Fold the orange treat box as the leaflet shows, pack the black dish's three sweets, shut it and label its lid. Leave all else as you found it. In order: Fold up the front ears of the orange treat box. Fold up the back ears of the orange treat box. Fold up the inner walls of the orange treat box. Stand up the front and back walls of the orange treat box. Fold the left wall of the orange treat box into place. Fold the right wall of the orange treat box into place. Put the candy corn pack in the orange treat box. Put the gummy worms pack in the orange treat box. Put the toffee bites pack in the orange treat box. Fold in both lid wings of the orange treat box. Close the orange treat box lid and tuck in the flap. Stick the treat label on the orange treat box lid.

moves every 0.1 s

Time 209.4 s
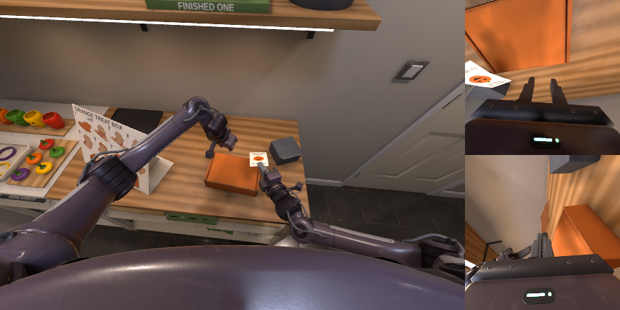C557 R523657339470525592508597476000e605603246 L491657360515595528412500548032e425595291 E500556

R452500484501510500500
R453500484501510500500e449534499
R456500485500509500500e449529499
R473499490500506500500e466517499
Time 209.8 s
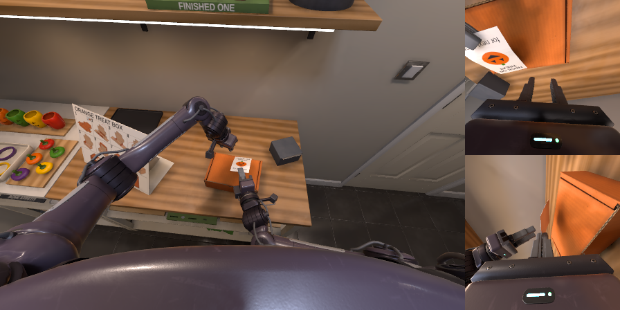C557 R505658334482524595504597476000e585618245 L492657360515595528412500548032e425595291 E500556

R491499496
hold
hold
hold
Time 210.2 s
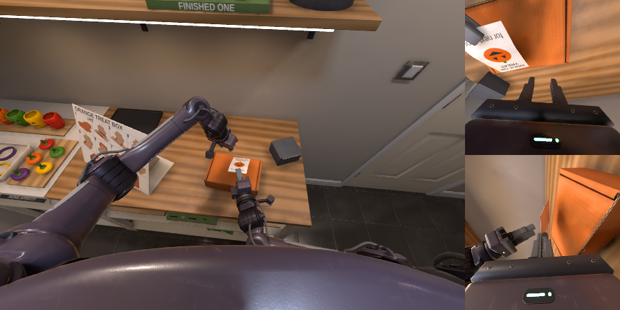C557 R503658333484525596504597476000e581619244 L492657360515595528412500548032e425595291 E500556

hold
R500509501
R501517503 L501499498
R501514502 L507501497
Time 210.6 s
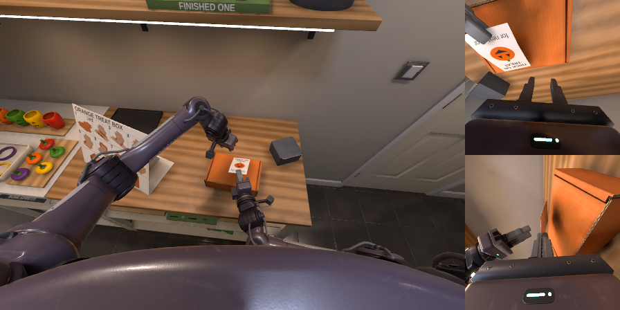C557 R504662334484524596504597476000e581620245 L492657360515595528412500548032e425595291 E500556

R500507500 L513502495
R500504498 L516503494
R500503498 L516503493
R500502498 L516503494499500500500e511497504
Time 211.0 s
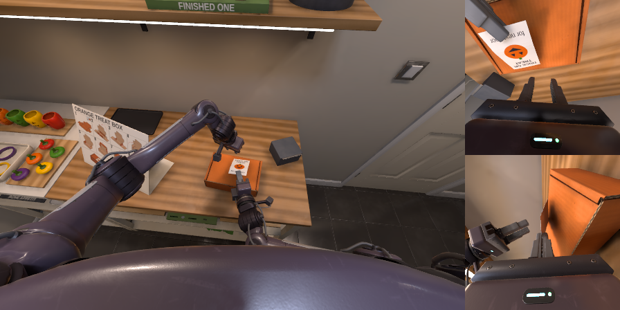C557 R503664334484524596504597476000e579620244 L499659358515595527412500548032e429596291 E500556

R500502498 L516502494
R500503498 L515502495
R499503498 L515503494
R499503498 L514504493
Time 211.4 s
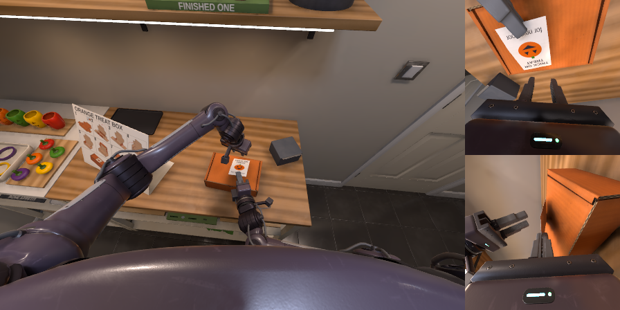C557 R503666334484524596504597476000e579620244 L506661356515595527412500548032e434595292 E500556

R499504498 L513505493
R499505497 L507509494
R499507496 L502514495
R499511495 L498521495
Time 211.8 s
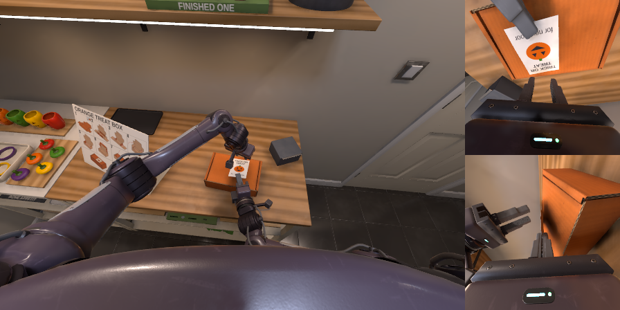C557 R503669333484524596504597476000e578621244 L509666354515595527412500548032e436597291 E500556

R498512494 L498525496
R498508495 L499520498
L500512498
L500509499
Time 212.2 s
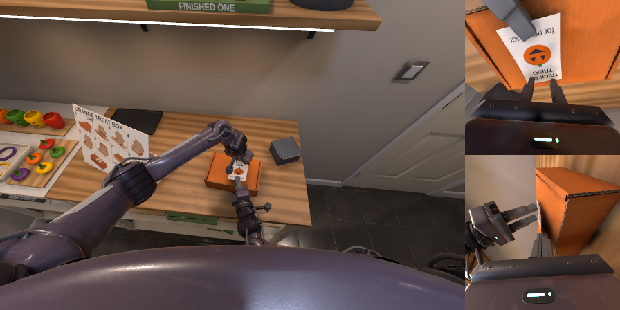C557 R503672331484524596504597476000e576622243 L508674353515595527412500548032e436599290 E500556

L499508499
L500505499
R500500499500500500513
hold
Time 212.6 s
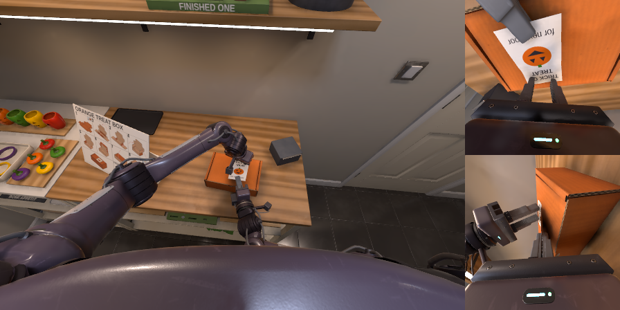C557 R503672332484524596503597476000e576622243 L509675354515595527412500548032e437599290 E500556

R500500499500500499500
hold
hold
hold
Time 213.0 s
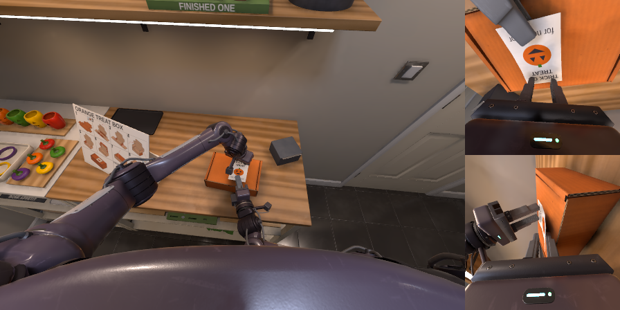C557 R503672332484524596504597476013e576622243 L509675354515595527412500548032e437599290 E500556

R500499499
R499499493
R497500486
R496500482
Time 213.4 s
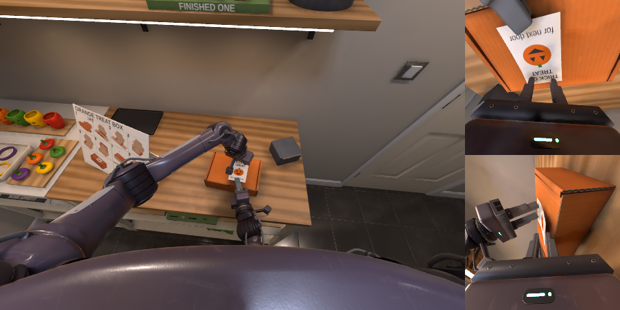C557 R502672328484524596504597476013e576622242 L509675354514595527412500548033e437599290 E500556

R496500483
R498500490
hold
hold
hold
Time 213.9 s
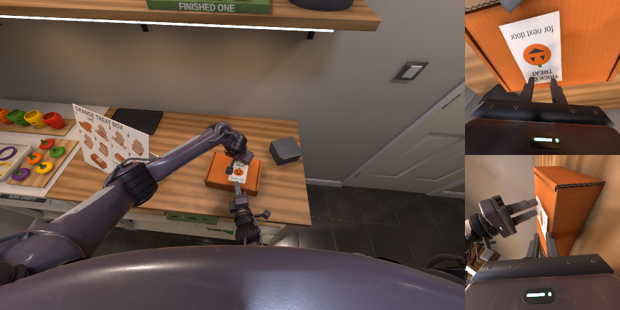C557 R501672325484524596504597477013e575623240 L509675354514595527412500548033e437599290 E500556

R511496491500500500527 L499497499
R522492482 L499491497
R527489479e529489494 L498491488
R527489479 L497496480
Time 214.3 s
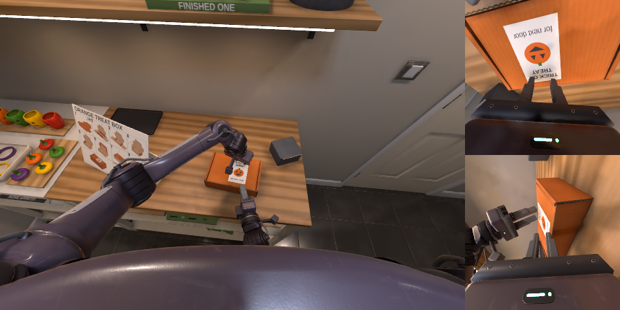C557 R509669318484524596504597476014e583620236 L508673351515595527412500548032e435600289 E500556

R526489480 L497505485
R525490480 L498511495
R525491481 L499509500
R525490481 L499503500
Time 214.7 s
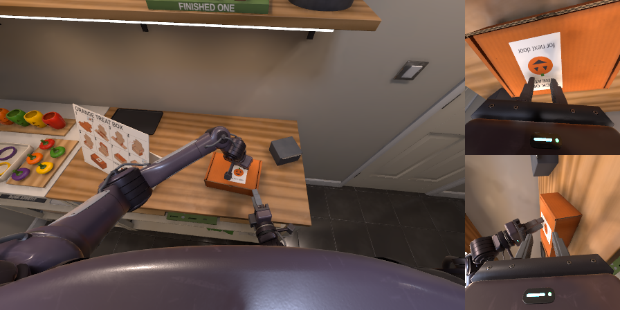C557 R520665310484524596504597476040e595614233 L507675349515595527412500548032e433602288 E500556

R526490481 L499497499
R524491483e520484486 L499491497
R514494489e511490488 L498491489
L495497481
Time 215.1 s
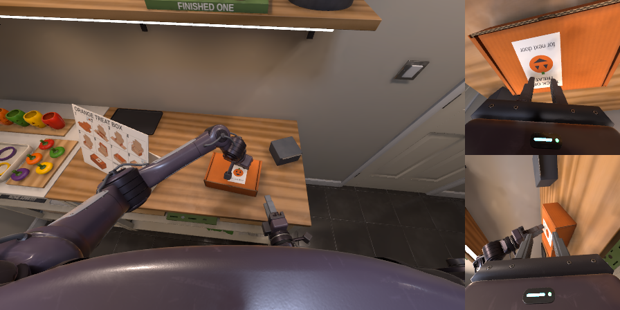C557 R529662303484524596504597476040e602607227 L507673346515595527412500548032e431602287 E500556

L495506485
L497511495
L499509500
R500500500 L500502500
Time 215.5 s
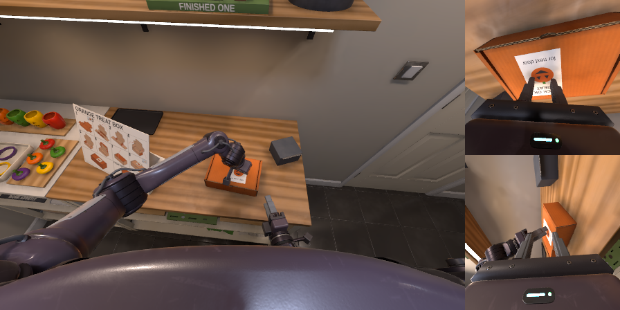C557 R530662303484524596504597477040e603608228 L506676344515595527412500548032e430604286 E500556

L500497499
L500491498e498497503
L497491489
L495497481
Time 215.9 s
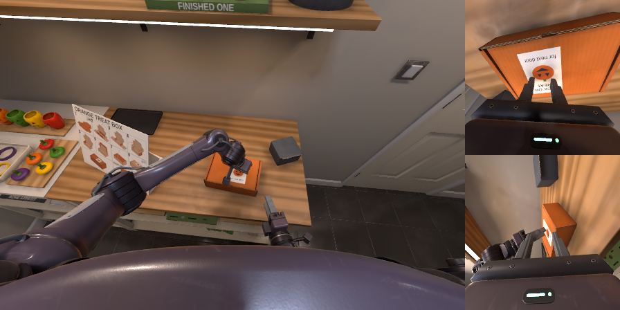C557 R529662303484524596504597476040e602607227 L505673341514595527412500548032e428603285 E500556

L496506484
R499499498 L498511494
L499508500
L500502500
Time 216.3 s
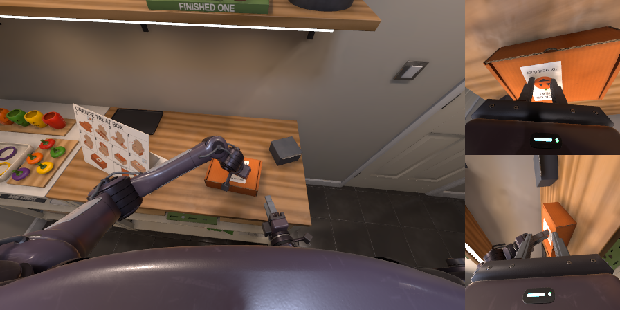C557 R530661303484524596504597477040e603607228 L505676338515595527412500548032e427605284 E500556

L500497500
L499491498
L497490489
L495497480
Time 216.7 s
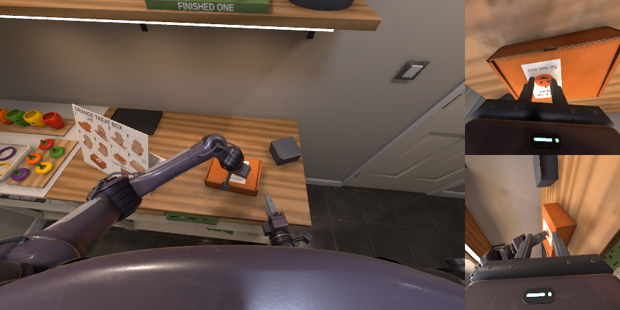C557 R530662303484524596504597476040e602607227 L504673336515595527412500548032e425605282 E500556

L496506485
L498511495
L500509499
L500503500
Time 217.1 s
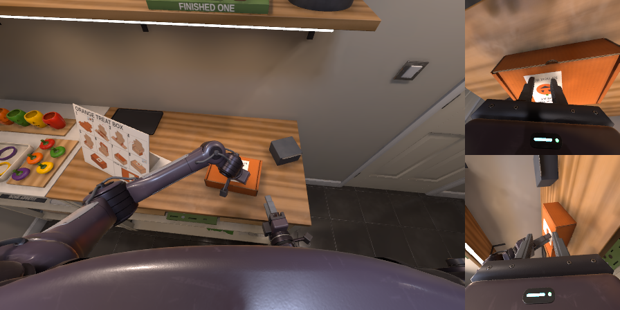C557 R530661303484524596504597477040e603607228 L504676333515595527412500548032e424606281 E500556

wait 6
R500500500
hold
hold
hold
